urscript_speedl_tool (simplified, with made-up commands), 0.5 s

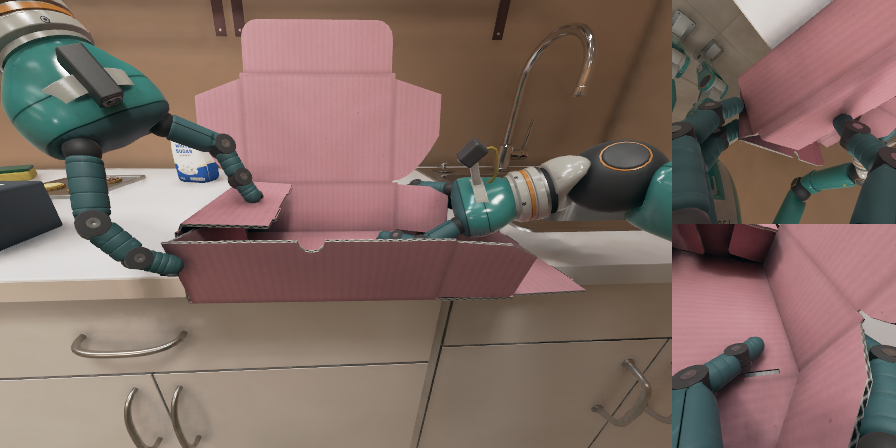R 76 140 324, -88 36 32, 20 -32 92, 49, tips 0 -27 143, 12 40 147, -12 39 146. L -119 90 206, 51 86 4, 50 -34 79, 82, tips 0 55 145, 12 -45 147, -12 -44 147. Base. Head -3 24. Camera 1072, 0 40 92, 100 0 0

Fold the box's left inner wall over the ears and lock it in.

right: speedl(in_tool([0.000, 0.000, 0.000, 0.00, 0.00, 0.00]), a=5)
right: rq_move(140)
right: set_thumb([0.000, 0.000, 0.000])
right: set_index([0.000, 0.000, 0.000])
right: set_middle([0.000, 0.000, 0.000])
left: speedl(in_tool([0.031, 0.001, -0.001, 0.02, 0.61, 0.78]), a=5)
left: rq_move(132)
left: set_thumb([0.000, -0.009, -0.001])
left: set_index([0.000, 0.006, -0.001])
left: set_middle([0.000, 0.004, -0.001])
set_base([0.000, 0.000, 0.000])
set_head([0.00, 0.00])
